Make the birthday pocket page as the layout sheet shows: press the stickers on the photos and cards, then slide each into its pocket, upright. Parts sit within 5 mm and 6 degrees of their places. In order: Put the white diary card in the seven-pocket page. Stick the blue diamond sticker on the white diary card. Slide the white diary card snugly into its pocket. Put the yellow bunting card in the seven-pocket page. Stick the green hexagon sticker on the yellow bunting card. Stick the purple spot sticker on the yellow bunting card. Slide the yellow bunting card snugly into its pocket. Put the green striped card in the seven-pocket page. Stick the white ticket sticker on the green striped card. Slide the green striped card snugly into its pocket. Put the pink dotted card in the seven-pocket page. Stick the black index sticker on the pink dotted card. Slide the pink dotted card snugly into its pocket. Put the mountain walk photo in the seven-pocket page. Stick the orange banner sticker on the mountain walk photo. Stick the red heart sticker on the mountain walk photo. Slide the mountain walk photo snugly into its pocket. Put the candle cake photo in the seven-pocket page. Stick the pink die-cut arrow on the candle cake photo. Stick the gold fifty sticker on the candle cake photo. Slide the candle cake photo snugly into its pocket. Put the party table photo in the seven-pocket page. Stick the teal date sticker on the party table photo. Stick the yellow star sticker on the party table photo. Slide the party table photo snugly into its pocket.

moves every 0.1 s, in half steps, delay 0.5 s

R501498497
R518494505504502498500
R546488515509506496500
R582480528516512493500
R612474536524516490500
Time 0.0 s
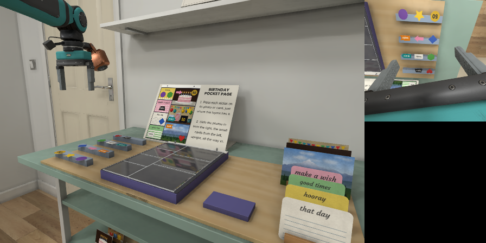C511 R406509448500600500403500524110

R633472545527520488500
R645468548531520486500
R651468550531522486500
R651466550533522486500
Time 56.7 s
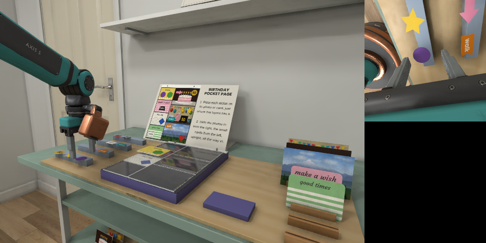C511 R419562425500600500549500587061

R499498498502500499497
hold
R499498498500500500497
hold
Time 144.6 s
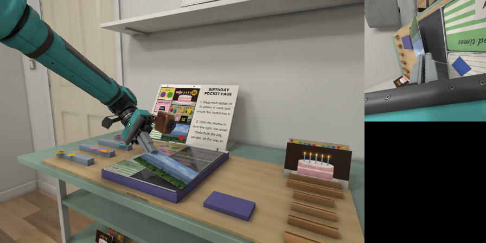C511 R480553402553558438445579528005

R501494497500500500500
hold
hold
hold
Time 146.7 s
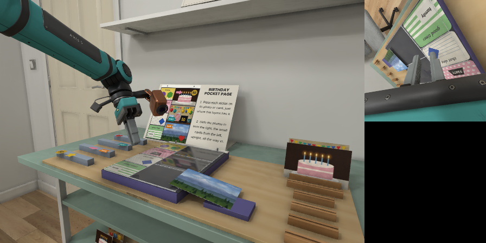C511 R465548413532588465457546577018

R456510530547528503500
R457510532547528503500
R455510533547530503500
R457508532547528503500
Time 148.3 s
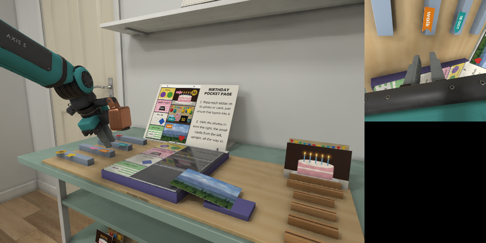C511 R439554433527587541513454588018

R479536511521512504500
R489534505
R494522501
R497508499503500501500
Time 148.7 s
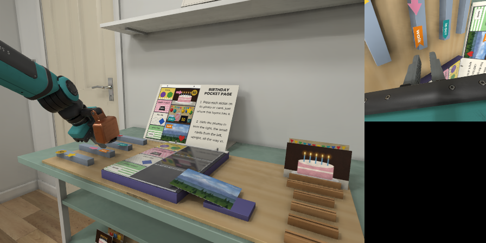C511 R433555437533575557527435571018

hold
hold
hold
hold
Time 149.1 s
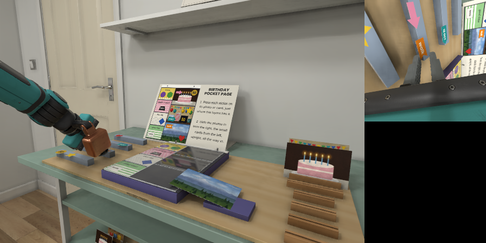C511 R430560440537568564533426559018

hold
R502498499
hold
hold
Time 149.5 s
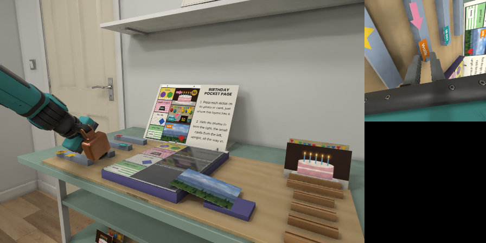C511 R429561440537567564534426558018

R501498497
R501498497
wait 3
R499470498496500502500
R502444495492500506540
R520422480483498512540
R541418465479496516540
R570434445476496519540
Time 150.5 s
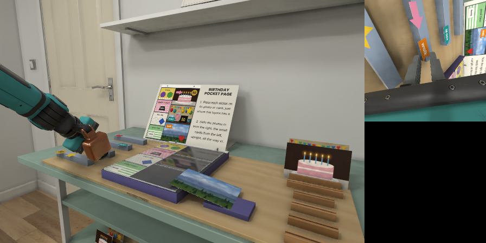C511 R430561440537567564534426558018

R592458431477496521540
R609478420476496519521
R617488414476496519500
R620492410476496519500
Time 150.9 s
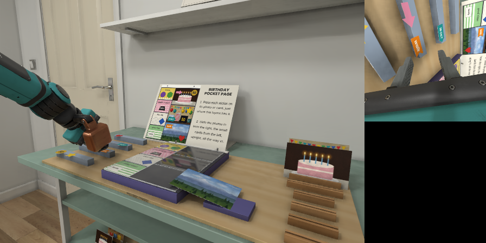C511 R431554438535572561536430562061

R622494410476496519500
R622494410475496517500
R624496409475496517500
R624494409475498517500
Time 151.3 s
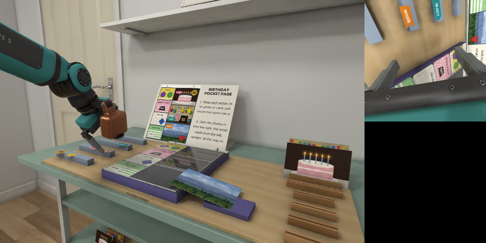C511 R445547428525582551541443571110

R626496408475498517500
R626494408475498517500
R626496408474498516500
R623496407472498516500
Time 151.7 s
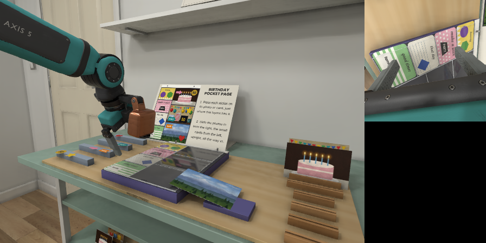C511 R464547415515590541544457578110

R623496407472498516500
R623494407473498518500
R624496409475498517500
R614518415476498515500
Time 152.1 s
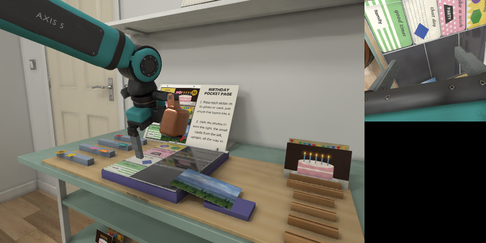C511 R483546402506595530547471584110

R597544427480498513500
R566560447484498509500
R538564468
R517546484
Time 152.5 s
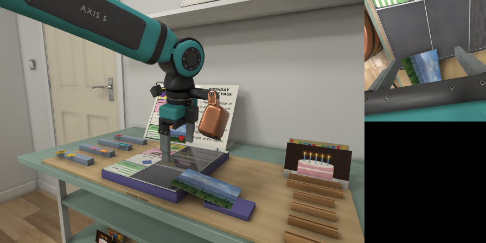C511 R502545389496598517547487587110

R504528494
hold
hold
R499498498
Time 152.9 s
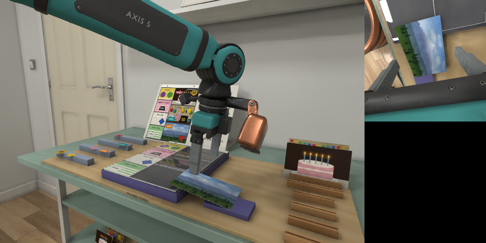C511 R516551379489599508547498588110

hold
hold
hold
hold
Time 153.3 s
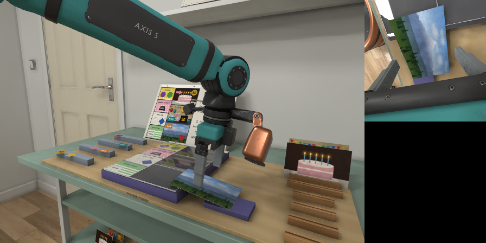C511 R518556377489599506546500589110

R496496500
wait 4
R495516498
R493536499503500501500
R493546499
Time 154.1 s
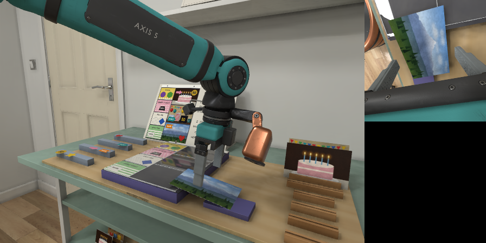C511 R518556378489599506546500589110

R493544499
hold
R496514500
hold
hold
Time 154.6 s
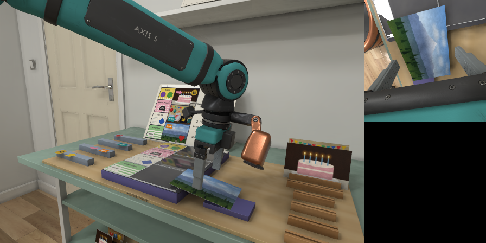C511 R517559378489599506546500589110

hold
R497498499500500500497
hold
R497496499500500500497
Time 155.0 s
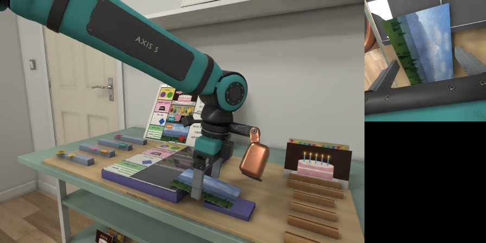C511 R517564378488599507546499589110

R499496498500500500497
hold
R499498498500500500497
R497498499
R497498499500500500497
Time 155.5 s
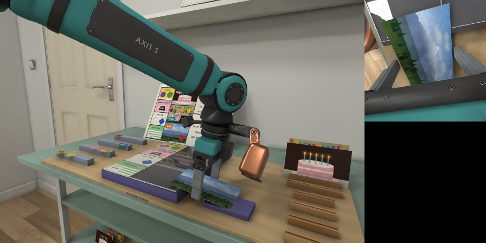C511 R517564378488599507546499589107

hold
hold
R497484499
R497460499
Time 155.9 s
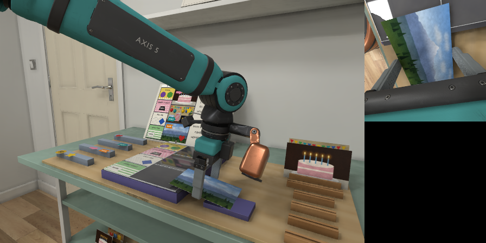C511 R517564378488599507546499589101

R485438506499500498500
R462426519498502495500
R436434534493504490500
R409456546491504484500
R401486552489504485500
R404512551491504484500
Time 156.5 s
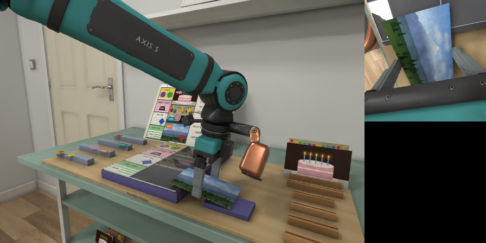C511 R517562378488599507546500589101

R425532539493504490500
R453542523497502493500
R475538509
hold
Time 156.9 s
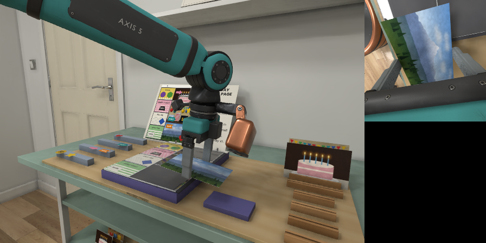C511 R509553382492600504548500588101

hold
hold
hold
hold
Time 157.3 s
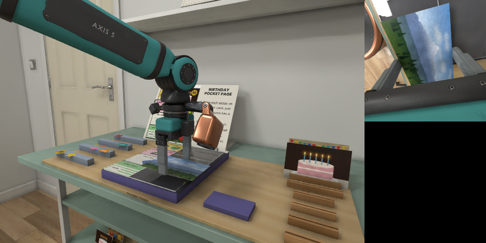C511 R497556388499600500550501587101

R498504501
R498512501
R498514501
R498514501
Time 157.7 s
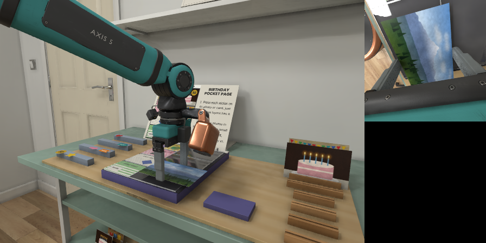C511 R496559389500600500549500587101

hold
R497502499500500500509
hold
hold
hold
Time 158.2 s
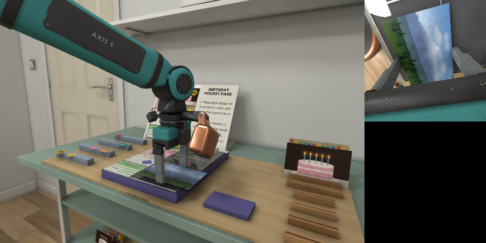C511 R496561389500600500549500587101

R496496502502500499500
R485480511507500495500
R469464524512500493500
R439462546522500486500
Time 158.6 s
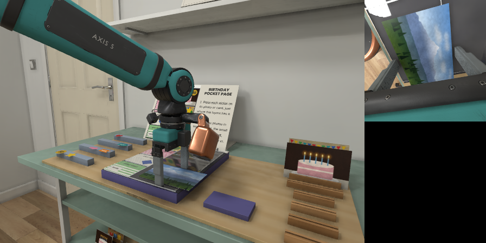C511 R496562389500600500549500587110

R411472567530500483460
R392484582535500480460
R382490591537500480460
R380494594539500479460
R380494594539500479460
R380494594539500479500
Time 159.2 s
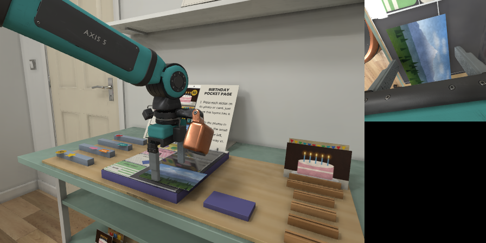C511 R492558392503600505549494587110

R377492593539500479500
R377492593539500479500
R377490593541500480500
R377492593540500481500
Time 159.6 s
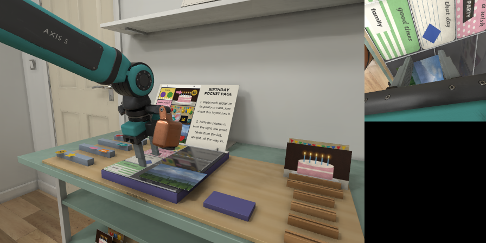C511 R476557405514597522548474584040

R379494592540500481500
R384500585538498481500
R394510577534498483500
R421524554526496489500
